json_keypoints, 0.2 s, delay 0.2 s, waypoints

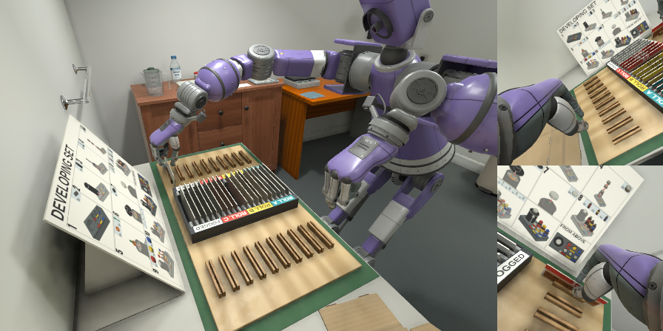R 737 -209 922, 0 0 -100, 100 0 0, 2, tips 15 34 125, 16 59 125, 6 43 74, -10 40 66. L 494 259 1025, 0 0 -100, -100 0 0, 2, tips 15 -35 125, 16 -60 126, 6 -43 74, -10 -41 66. Base. Camera 824 536 1348, -38 -76 -52, -90 44 0
{"right": {"points": [737.1, -208.8, 1041.7, 726.1, -208.7, 921.7, 748.4, -208.7, 921.7], "thumb": [15.0, 33.9, 124.5], "index": [15.6, 59.4, 125.2], "middle": [6.4, 43.1, 73.6], "ring": [-9.8, 40.3, 65.9]}, "left": {"points": [493.8, 259.7, 1145.1, 482.9, 259.2, 1025.1, 504.8, 259.2, 1025.1], "thumb": [15.1, -34.6, 124.9], "index": [15.6, -59.7, 125.7], "middle": [5.8, -43.3, 74.1], "ring": [-9.9, -40.6, 65.6]}, "base": [0.0, 0.0, 0.000]}

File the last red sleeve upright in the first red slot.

{"right": {"points": [736.7, -208.9, 1042.2, 727.6, -208.9, 922.2, 747.6, -209.0, 922.3], "thumb": [15.0, 39.9, 124.5], "index": [16.6, 55.4, 125.2], "middle": [6.1, 43.1, 72.8], "ring": [-9.9, 40.3, 66.0]}, "left": {"points": [492.8, 258.6, 1144.8, 482.8, 258.6, 1024.7, 505.0, 258.7, 1024.9], "thumb": [14.9, -34.7, 124.9], "index": [16.1, -59.3, 125.7], "middle": [6.7, -43.1, 73.0], "ring": [-9.9, -40.5, 65.1]}, "base": [0.5, -0.6, 0.000]}
